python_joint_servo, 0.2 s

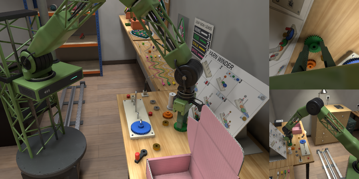R joints -1 48 92 0 40 7, 932 19 15, 0 0 -100, -9 -100 0, 36. Torso joints 585. Base. Camera 1128 -697 580, -45 75 -48, 86 51 0
arm.servo_j([-0.023, 0.829, 1.609, -0.004, 0.706, 0.119])
arm.gripper.move(0.036)
torso.move(0.585)
base.move(0.000, 0.000, 0.000)

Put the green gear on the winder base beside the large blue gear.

arm.servo_j([-0.022, 0.832, 1.610, -0.004, 0.702, 0.118])
